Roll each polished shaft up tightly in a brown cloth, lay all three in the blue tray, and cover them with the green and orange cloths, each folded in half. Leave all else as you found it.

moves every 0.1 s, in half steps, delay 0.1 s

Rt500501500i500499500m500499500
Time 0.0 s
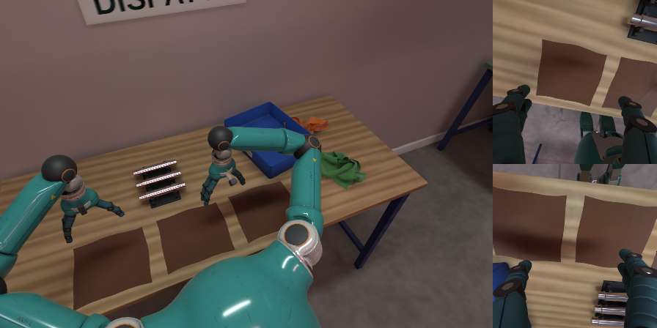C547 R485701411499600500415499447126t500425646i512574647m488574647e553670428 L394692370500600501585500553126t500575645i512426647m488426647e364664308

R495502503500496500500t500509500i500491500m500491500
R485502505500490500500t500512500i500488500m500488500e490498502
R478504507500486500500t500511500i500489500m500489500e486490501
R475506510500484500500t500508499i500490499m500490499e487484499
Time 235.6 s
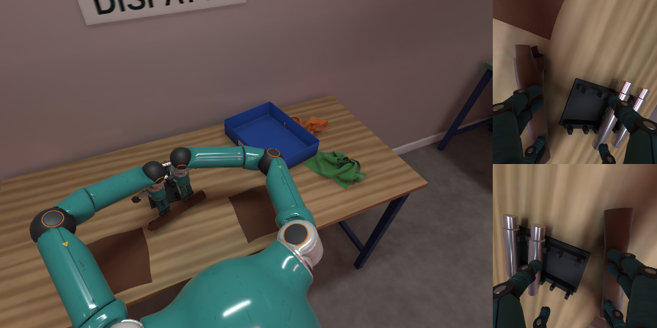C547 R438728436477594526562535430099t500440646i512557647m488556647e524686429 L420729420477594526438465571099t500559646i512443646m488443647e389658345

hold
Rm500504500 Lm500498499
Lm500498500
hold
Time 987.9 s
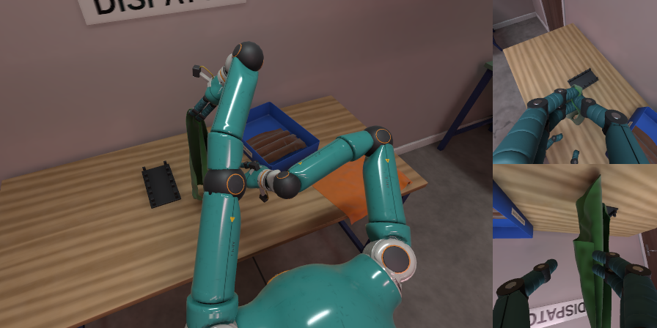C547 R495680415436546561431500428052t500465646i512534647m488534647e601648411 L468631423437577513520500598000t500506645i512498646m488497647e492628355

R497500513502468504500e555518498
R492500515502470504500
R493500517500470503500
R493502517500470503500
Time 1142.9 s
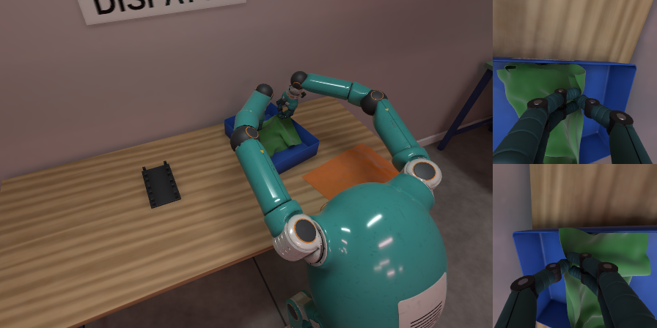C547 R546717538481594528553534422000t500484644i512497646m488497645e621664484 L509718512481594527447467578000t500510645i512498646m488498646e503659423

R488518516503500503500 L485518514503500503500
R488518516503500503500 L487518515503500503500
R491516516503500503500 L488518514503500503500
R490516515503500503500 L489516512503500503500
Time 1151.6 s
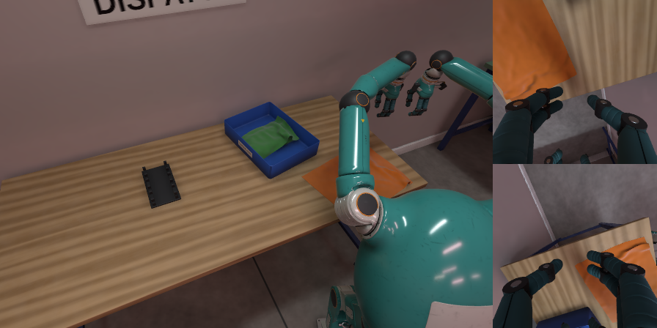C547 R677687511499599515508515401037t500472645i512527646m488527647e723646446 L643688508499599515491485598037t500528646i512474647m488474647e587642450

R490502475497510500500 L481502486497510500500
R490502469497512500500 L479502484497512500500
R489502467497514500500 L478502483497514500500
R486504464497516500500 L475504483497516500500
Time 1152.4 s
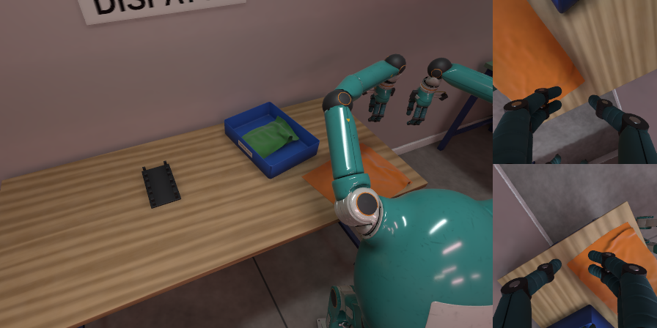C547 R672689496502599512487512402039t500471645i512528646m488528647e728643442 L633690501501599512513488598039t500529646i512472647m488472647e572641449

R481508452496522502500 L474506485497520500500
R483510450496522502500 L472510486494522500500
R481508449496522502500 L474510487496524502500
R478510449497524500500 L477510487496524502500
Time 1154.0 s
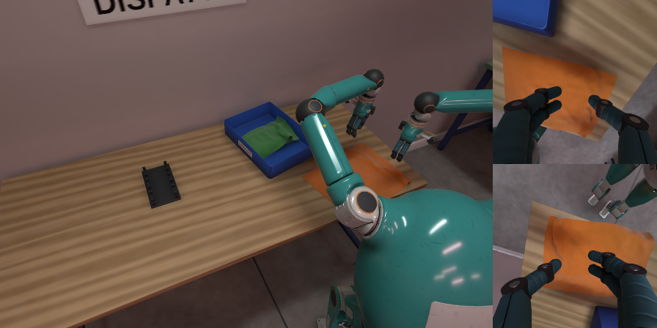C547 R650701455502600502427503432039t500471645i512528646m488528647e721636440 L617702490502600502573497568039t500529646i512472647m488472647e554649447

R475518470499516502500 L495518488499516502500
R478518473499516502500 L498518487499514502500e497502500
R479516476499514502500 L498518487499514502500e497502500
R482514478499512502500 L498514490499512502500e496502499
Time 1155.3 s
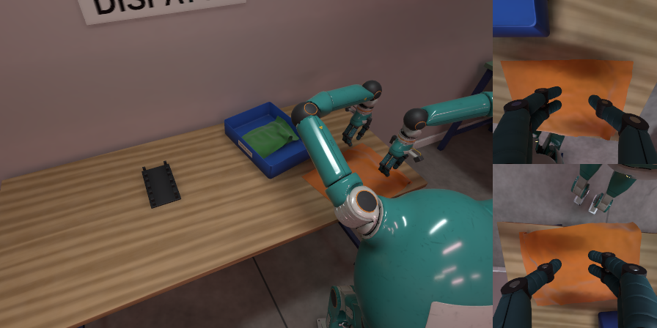C547 R641709444500600500414500449039t500471645i512528646m488528647e714636442 L616709485500600501586500552039t500529646i512472647m488472647e551651446

R498514499e497498500 L497514497
R498520499 L495520496
R498522499 L493524496
R498526499 L494528498
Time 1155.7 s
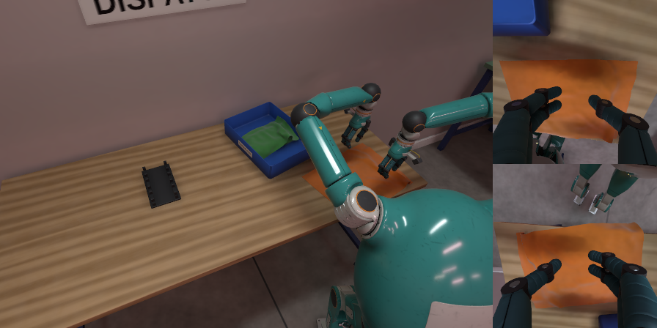C547 R640713444500600500414500449039t500471645i512528646m488528647e712636443 L615713484499600500586501552039t500529646i512472647m488472647e550652447

R498528499 L494530498
R498532499502498501500 L494532498
R500532497 L494534498499498502500
R500534497499498502500 L494534495
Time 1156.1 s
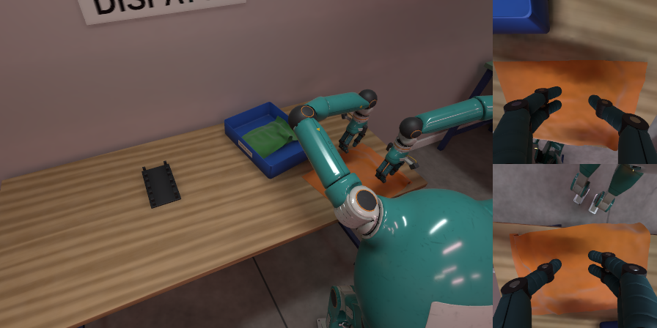C547 R640719444500600500415500448039t500471645i512528646m488528647e711639445 L614720484499600500586501552039t500529646i512472647m488472647e549656447

R500536500e493512508 L495536496
R500536500 L496538499
R498534499 L497536497
R500534497 L497534497
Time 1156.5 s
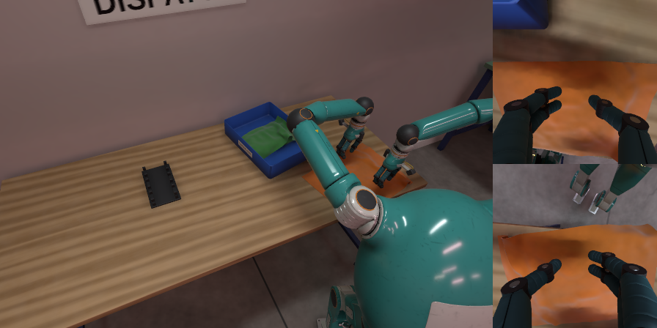C547 R640727444499600500415499448039t500471645i512528646m488528647e710643447 L613728483499600499585502552039t500529646i512472647m488472647e548659448

R501534498 L498534499499498502500
R500532500 L500534500
R499530502 L500532500e506508505
R500528500 L500528500
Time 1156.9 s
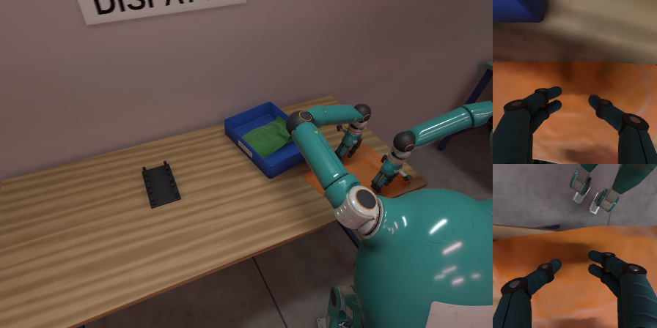C547 R640734444499600500415499448039t500471645i512528646m488528647e708647449 L613735483498600498585502553039t500529646i512472647m488472647e549662449

R501526498 L500524500
R501522498 L500520500
R500518500 L500518500
R500512500 L500514500
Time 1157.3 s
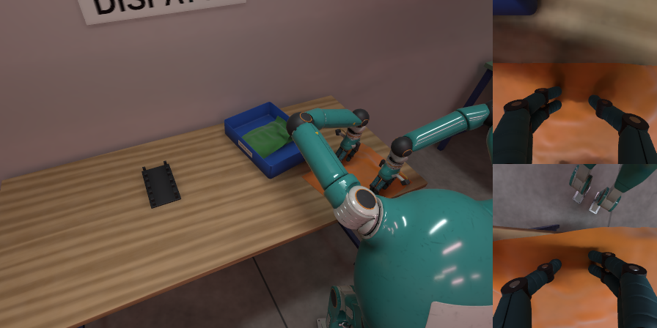C547 R640739444499600500415499448039t500471645i512528646m488528647e707649450 L613740483498600499585502553039t500529646i512472647m488472647e549664450

R499508502 L500508500
hold
L499504502
hold
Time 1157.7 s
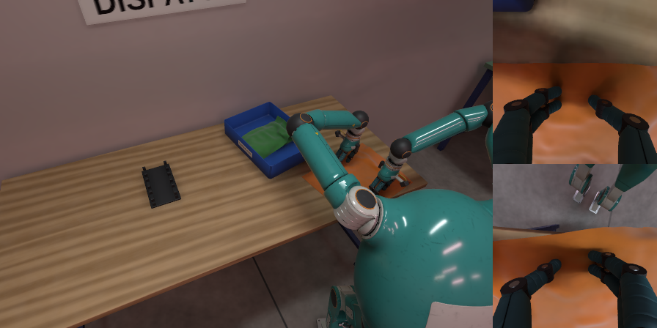C547 R640740444499600500415499448039t500471645i512527646m488527646e707650450 L613741483499600499585502553039t500528645i512472647m488472647e549664450

hold
Rt500504500i500497500m500497500 Lt500497501i500505500m500505500
Ri500496500m500496500 Lt500496501m500506500
Rt500504500i500496500 Lt500496500i500506500
Rt500504500i500496500m500496500 L497504500t500494500i500506500m500506500
Rt500504500i500496500m500496500 Lt500494500i500506500m500506500
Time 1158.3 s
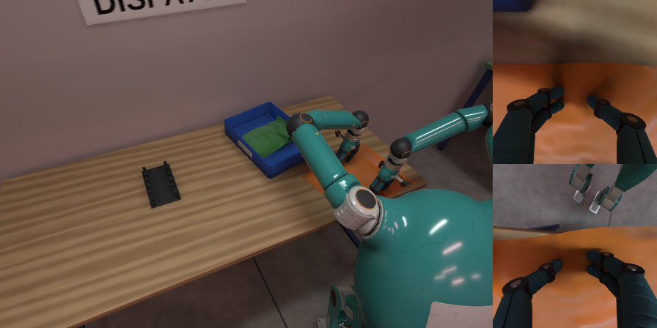C547 R640740444499600500415499448033t500474645i512524646m488524646e707650451 L613741483499600499585502553031t500526646i512477647m488478647e549664450

Rt500504500i500496500m500496500 Li500506500m500506500
Rt500504500i500496500m500496500 Lt500494500i500506500m500506500
Rt500504500i500496500m500496500 Lt500494500i500506500m500506500
Rt500504500i500496500m500496500 Lt500494500i500506500m500506500
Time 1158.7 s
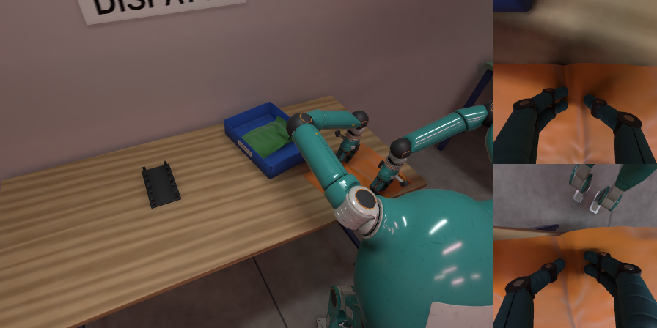C547 R640740444499600500415499448025t500478645i512520646m488520646e707650451 L613741483499600499585502553019t500520646i512484647m488484647e549664450

Rt500504500i500496500m500496500 Lt500494499i500506499m500506499
Rt500504501i500496501m500496501 Lt500494499i500507499m500506499
Ri500496501m500496501 Lt500494500m500506500
Rt500504500i500496500m500496500 Lt500495500i500505500m500505500
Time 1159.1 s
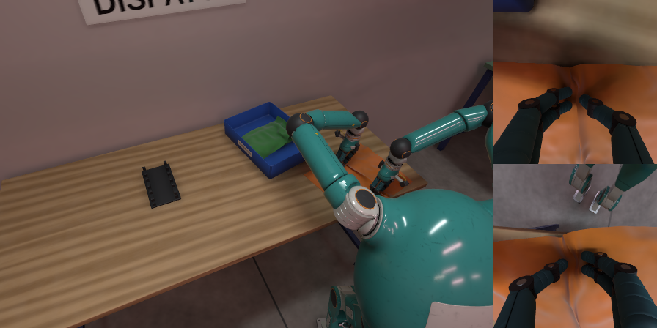C547 R640740444499600500415499448018t500482645i512517646m488516646e707650451 L613741483498600499585502553008t500514645i512489647m488490647e549664450

Rt500505500i500494500m500495500 Lt500495500i500504500m500505500
Rt500505500i500494500m500495500 Lt500495500i500505500m500506500
Rt500505500i500495500m500495500 Lt500495500i500505500m500506500
Rt500505500i500495500m500495500 Lt500494500i500506500
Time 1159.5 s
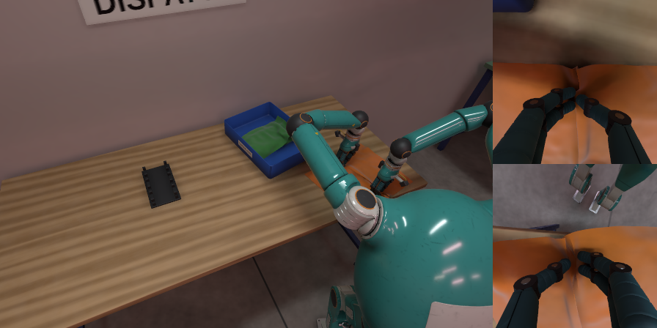C547 R640740444499600500415499448008t500486645i512511647m488511647e707650450 L613741483498600499585502553000t500510646i512494647m488494647e549664450

Rt500505500i500495500m500495500 Lt500493499m500502499
Rt500501500i500494500m500495500 Lt500495498i500503499m500504498
Rt500499500i500494500m500494500 Lt500494497i500505497m500507497
Ri500498499m500494499 Lt500491495i500507496m500509496
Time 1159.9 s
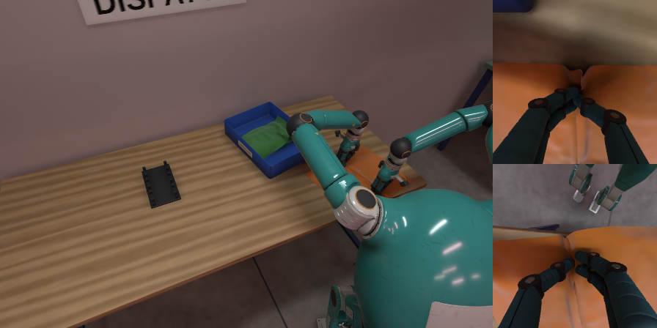C547 R640740444499600500415499448002t500489646i512508648m488508647e707650450 L613741483498600499585502553000t500506646i512497647m488497647e549664450

Rt500502499i500497499m500498499 Li500508496m500510496
Rt500506498i500495498m500497498 Lt500491496
Rt500509497i500492497m500495497 Li500505498
Rt500511496i500491496m500493497 Lm500508497
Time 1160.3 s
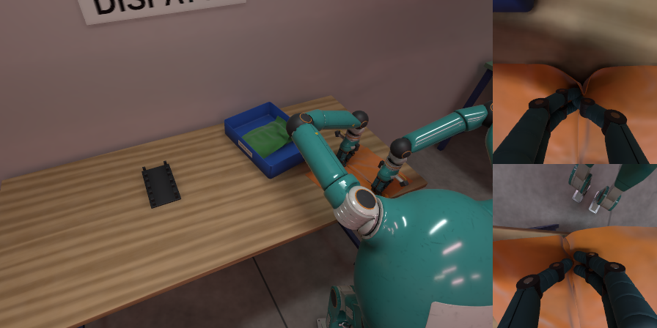C547 R639740444499600500415499448000t500489645i512506647m488505647e707650450 L613741483498600499585502553000t500504645i512500646m488499647e549664450

hold
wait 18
R503502500 L500500500
R503496500e498490496 L500494500
R503488500 L500486500
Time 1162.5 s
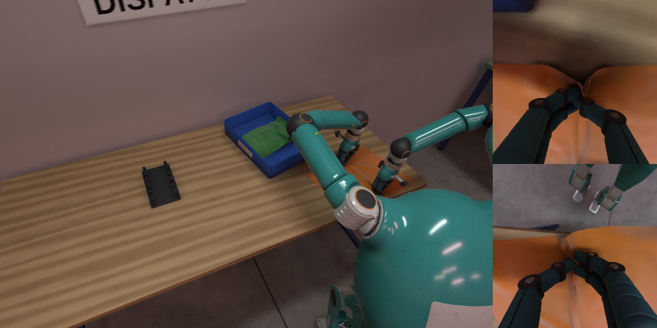C547 R640740444499600500415499448000t500490645i512506647m488504646e707650450 L613741482498600499585502553000t500504645i512500646m488500647e549664450

R501482498t500507497 L500478500
R500474500 L500474500501500498500
R499470502 L500470500
R499470502 L500470500
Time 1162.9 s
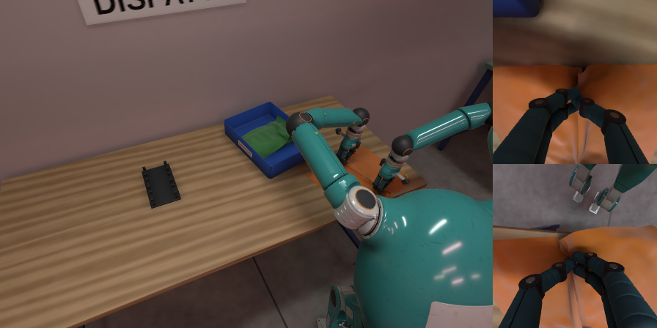C547 R640736444499600500415499448000t500491645i512504646m488504646e708647449 L613737483499600499585502553000t500504645i512500646m488501647e548662449

R500472500 L502472501501500498500
R500474500 L500474500
R500476500501500498500 L498476499t500501501i500496501m500495500
R500482500 L500482500
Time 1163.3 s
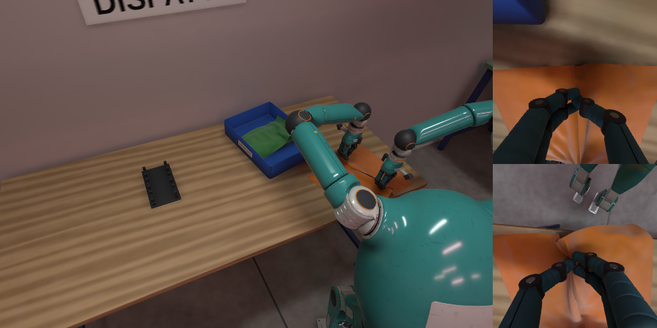C547 R640729444499600500415499448000t500491645i512504646m488504646e710643447 L613730483499600500585501553000t500504645i512500646m488501647e547659448

R500488500 L502488501t500502500
Lm500497500
L500500500t500502500i500499500m500498500
Lt500501500i500500499m500499500
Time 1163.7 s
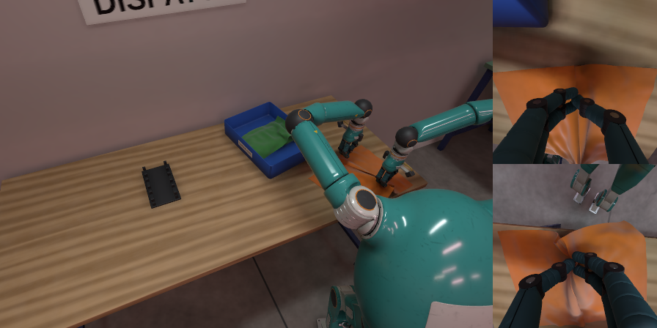C547 R640727444500600500415500448000t500491645i512504646m488504646e710643447 L613728483499600500585501553000t500504644i512497646m488497646e547659447

Lt500500499
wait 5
L500502500t500503501i500497501m500496501
Lt500516502i500485502m500484502
L501504498t500529502i500477502m500473502
L503506497t500530501i500471501m500471501
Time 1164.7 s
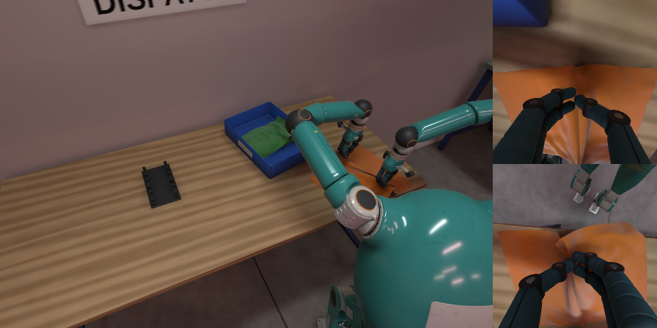C547 R640727444500600500415500448000t500491645i512504646m488504646e710643447 L613728483499600500585501553014t500517645i512486647m488485647e547659447

L503506497t500520500
L503506497t500509499m500489499
L503508497t500502500m500496499
L503510497
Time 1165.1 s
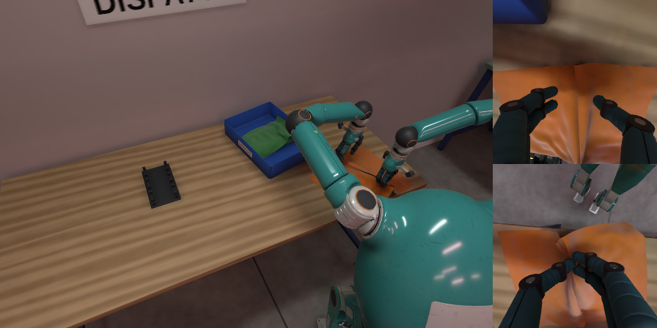C547 R640727444500600500415500448000t500491645i512504646m488504646e710643447 L613730482499600500585501553054t500536645i512466647m488465647e548659448

L501510498
L501512498
L501514498t500499500i500501500m500501500
L501514498
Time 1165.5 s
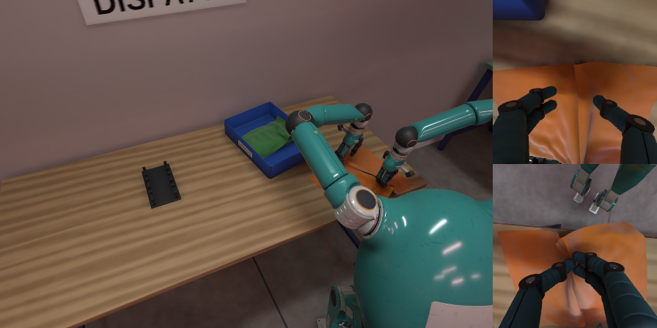C547 R640727444500600500415500448000t500491645i512504646m488504646e710643447 L614732482499600500585501553054t500536646i512465647m488465647e548661448

L501514498
L501514498
L501514498499500502500
L501514498e506498502
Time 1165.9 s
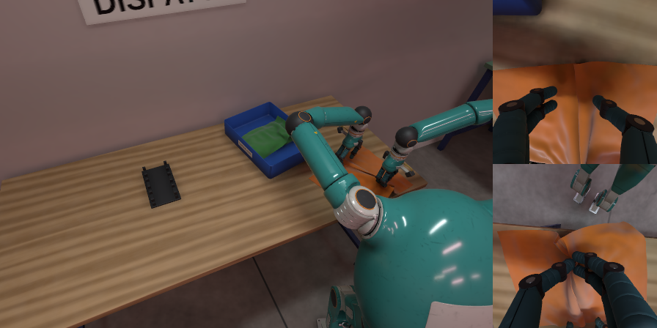C547 R640727444500600500415500448000t500491645i512504646m488504646e710643447 L614735481499600499585501553052t500535646i512466647m488466647e548662449

L502512501
L500512500
L500514500
L500512500
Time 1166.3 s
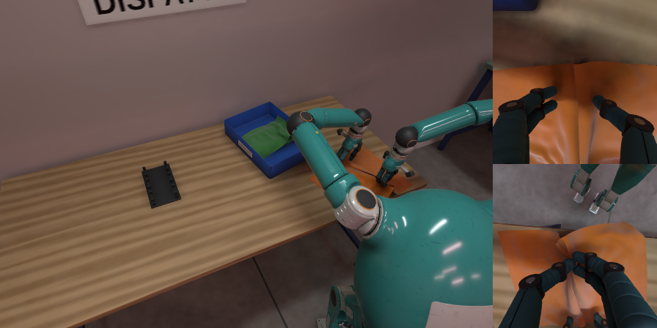C547 R640727444500600500415500448000t500491645i512504646m488504646e710643447 L614738481499600499585502553052t500535646i512466647m488466647e549662449

L500512500
L500512500
L500510500
L499508502
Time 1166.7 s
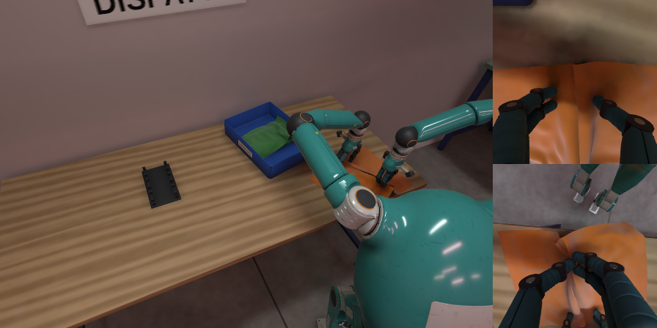C547 R640727444500600500415500448000t500491645i512504646m488504646e710643447 L614740481499600499585501553052t500535646i512466647m488466647e549664450

L500508500
L500506500
L498504499i500500499
L498506499
Li500501499
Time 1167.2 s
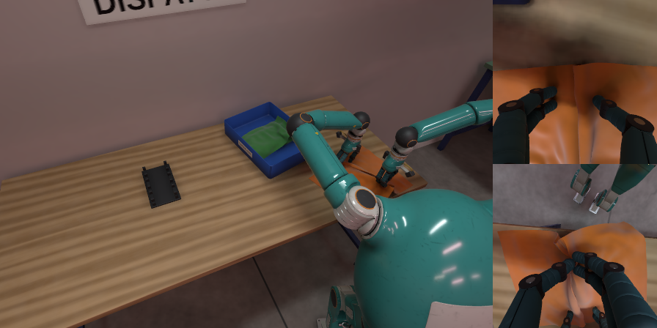C547 R640727444500600500415500448000t500491645i512504646m488504646e710643447 L614741481499600500585501553052t500535645i512466646m488466647e549664450

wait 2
Lt500495500i500504501m500505500
hold
Li500504500m500505500
Lt500495500i500505500m500505500
Lt500495500i500505500m500505500
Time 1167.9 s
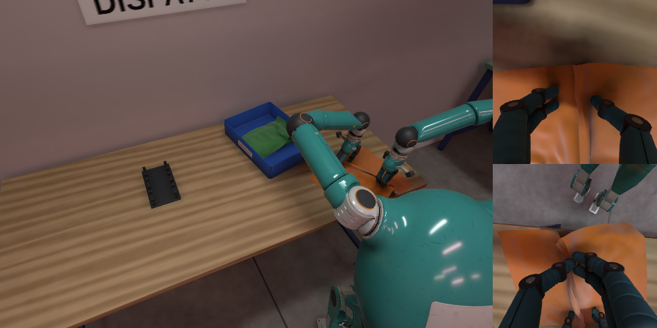C547 R640727444500600500415500448000t500491645i512504646m488504646e710643447 L614741481499600499585501553045t500531645i512469647m488469647e549664450

Li500505500m500505500
Lt500495500i500505500m500505500
Lt500495500i500505500m500505500
Lt500495500i500505500m500505500
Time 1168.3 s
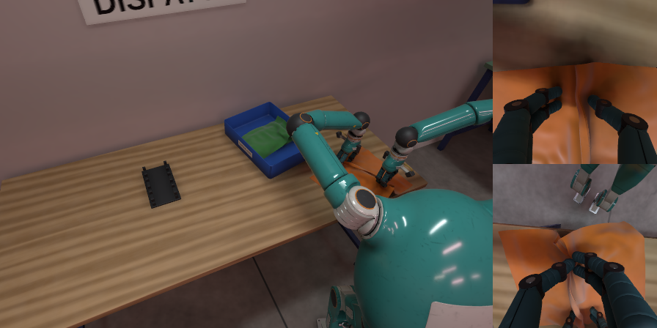C547 R640727444500600500415500448000t500491645i512504646m488504646e710643447 L614741481499600499585501553035t500527645i512475646m488474647e549664450

Lt500495500i500505500m500505500
Lt500495500i500505500m500505500
Lt500495500i500505500m500505500
Lt500495500i500505500m500505500
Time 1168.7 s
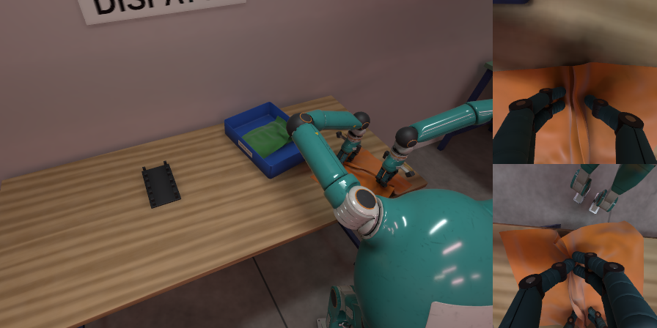C547 R640727444500600500415500448000t500491645i512504646m488504646e710643447 L614741481499600500585501553024t500521645i512480646m488479647e549664450

Lt500495500i500505500m500505500
Lt500496500i500505500m500505500
Lt500496500i500504500m500505500
Lt500496500i500504500m500505500
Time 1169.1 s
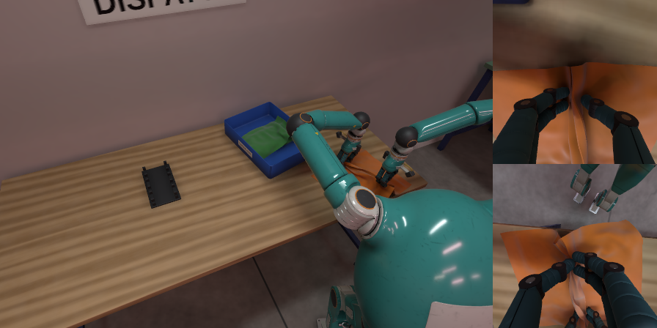C547 R640727444500600500415500448000t500491645i512504646m488504646e710643447 L614741481499600499585501553014t500516645i512485646m488485646e549664450

Lt500496500i500504500m500505500
Lt500496500i500504500m500505500
Lt500496500i500504500m500505500
Lt500495500i500505500m500505500
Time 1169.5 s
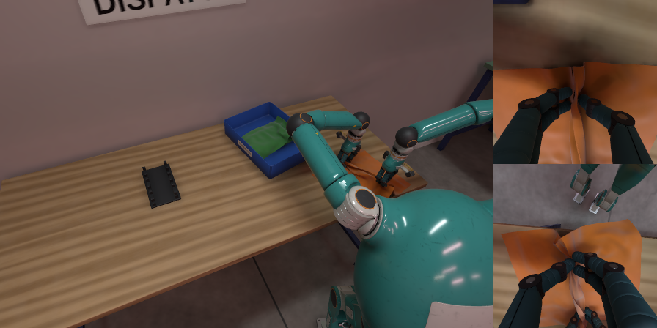C547 R640727444500600500415500448000t500491645i512504646m488504646e710643447 L614741481499600499585501553006t500513645i512489646m488489647e549664450

Lt500495500i500505500m500505500
Lt500500499i500506500m500506500
Li500504499m500506499
Lt500500499i500501499m500507499
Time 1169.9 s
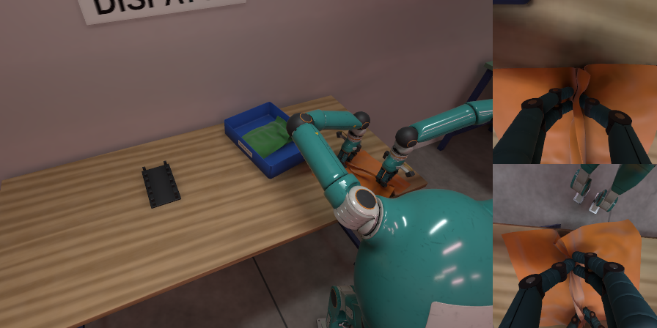C547 R640727444500600500415500448000t500491645i512504646m488504646e710643447 L614741481499600500585501553003t500512646i512491647m488492647e549664450

Lt500497499i500502499m500502499
Lt500493498i500505498m500503498
Lt500490496i500508497m500505497
L500506500t500489496m500507497
Li500508497
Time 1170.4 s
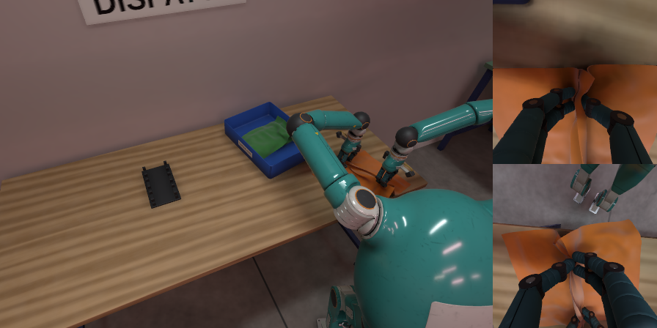C547 R640727444500600500415500448000t500491645i512504646m488504646e710643447 L614741481499600499585501553001t500512645i512493646m488495646e549664450

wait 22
R500498500 L498500499
L498496499
R500496500 L500490500
R500494500 L500484500
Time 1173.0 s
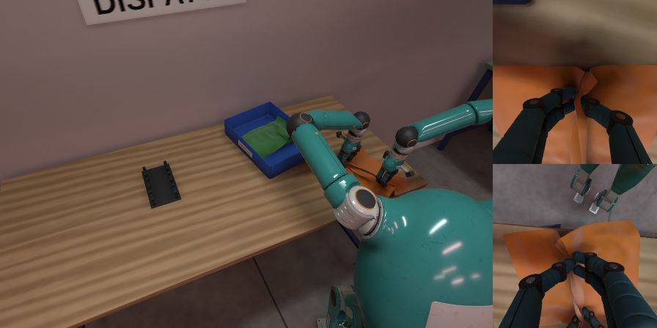C547 R640727444500600500415500448000t500491645i512504646m488504646e710643447 L614741481499600499585501553000t500511645i512493647m488495646e549664450

R500494500 L500482500
R500494500 L500482500
R500492500 L502480501
R500490500 L502478501
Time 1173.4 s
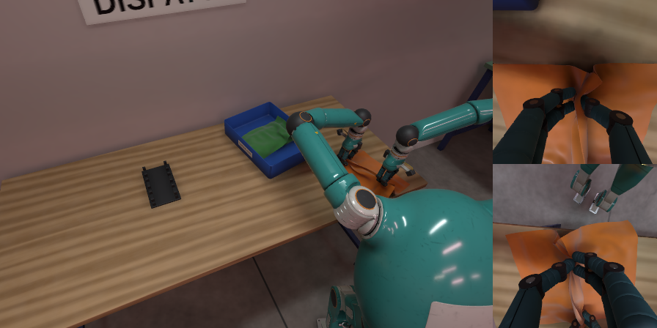C547 R640725444500600500415500448000t500491645i512504646m488504646e710642446 L614736481499600499585501553000t500511645i512493647m488495646e549662449

R500490500e500490494 L500476500501500498500
R499488502 L500476500
R499486502 L498476499
R500486500 L500474500
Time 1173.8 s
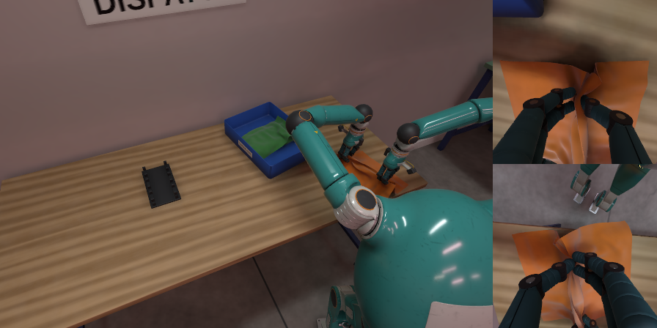C547 R640722444500600500415500448000t500491645i512504646m488504646e711640445 L614731481500600500585500553000t500511645i512493647m488495646e548660448

R500484500 L500470500
R500482500 L500470500
R500478500 L500470500
R500474500 L500468500
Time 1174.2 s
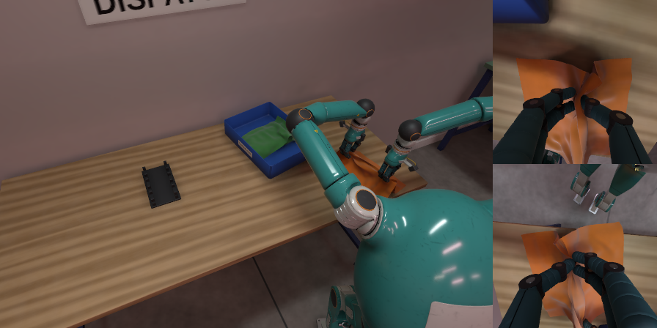C547 R640718444500600500415500447000t500491645i512504646m488504646e711639444 L614725481499600500585501553000t500511645i512493647m488495646e548657447

R500470500 L500466500
R500468500 L500466500e501480493
R499466502 L500466500
R500464503e503480487 L500464500
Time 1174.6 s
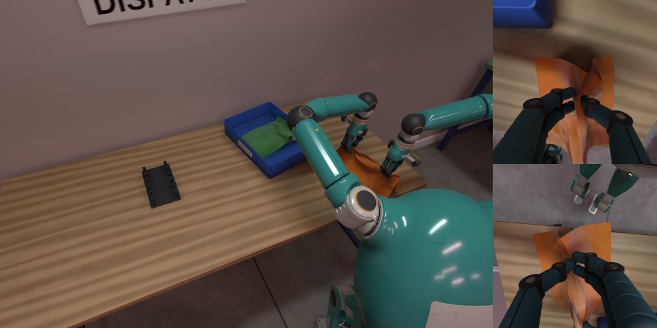C547 R640711444500600500415500447000t500491645i512504646m488504646e713636443 L614717481499600500585500553000t500511645i512493647m488495646e548653446

R500462500 L500464500
R500460500 L502462501
R500462500500498500500 L500464500
R500462503501496498500 L500460500500496497500
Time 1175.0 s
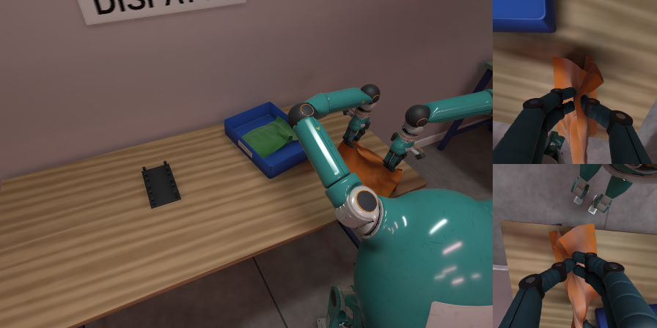C547 R640703444500600500415500447000t500491645i512504646m488504646e714632440 L614709481499600500585501553000t500511645i512493647m488495646e548650445

R502460504500494497500 L500458500500494497500
R503458505500492497500 L502458501501492498500
R506460508501492498500e503486487 L503462503501492498500
R508464509501492498500e506486487 L504464501501492498500
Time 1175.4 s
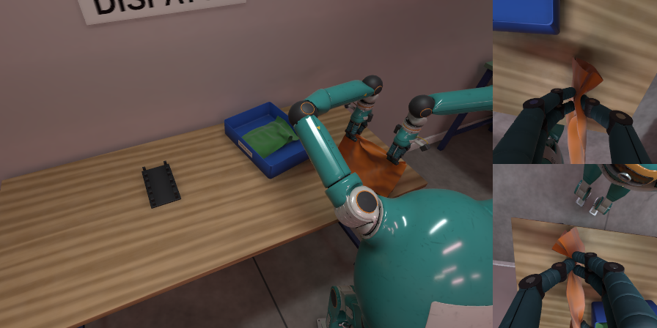C547 R641694445501600501418501442000t500491645i512504646m488504646e714630438 L614700482501600501582499558000t500511645i512493647m488495646e549647443

R512470508501488498500 L503470500501488498500
R515472508503484497500 L504472498501484498500
R519476509503482497500 L505476497501482498500
R523476510501482498500 L510476495503482500500
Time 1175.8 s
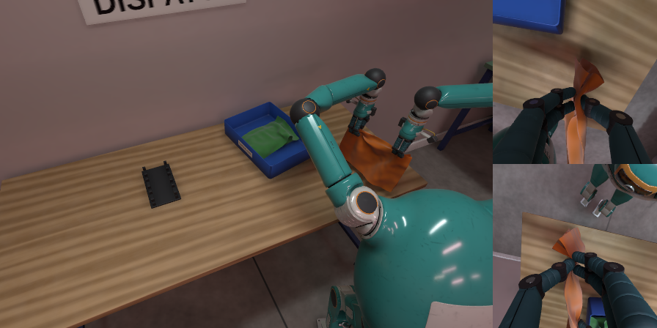C547 R644687447502600503425504434000t500491645i512504646m488504646e717629436 L615694481502600502575497566000t500511645i512493647m488495646e549644442

R529478512501482498500 L512478492503482500500
R532482512501482498500 L514482491501482498500e507482492
R533482513503480497500 L514482491501482498500
R535482515503482497500 L515482489501482498500
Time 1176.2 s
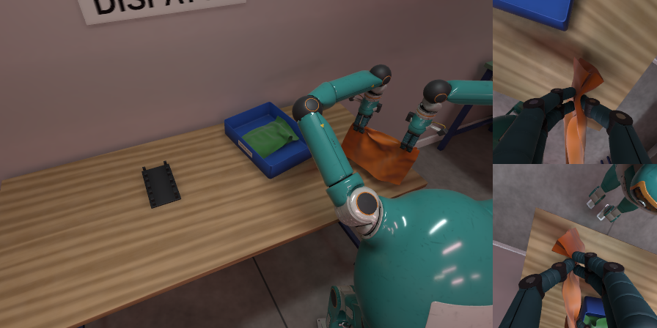C547 R651683449503600504435505424000t500491645i512504646m488504646e722630435 L618689479503600504565495576000t500511645i512493647m488495647e551641441

R535482515501482498500e531500490 L516482488501482498500
R536484516501482498500 L516484488503482497500
R535486515503482497500 L518484486503482497500
R535488515503482497500 L516486488501482498500
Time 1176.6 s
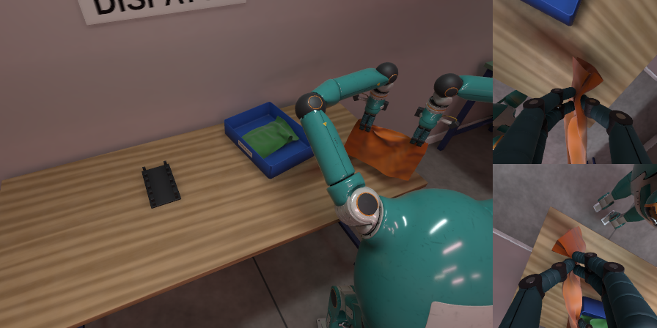C547 R659679453504600506446507416000t500491645i512504646m488504646e729631434 L622686477504600506554493584000t500511645i512493646m488495647e553638440

R532486515501482498500 L518486489501482498500
R529486515501482498500 L516488490501482498500
R528486514501482498500 L515488489503482500500
R525488514501484498500 L515488489503482500500
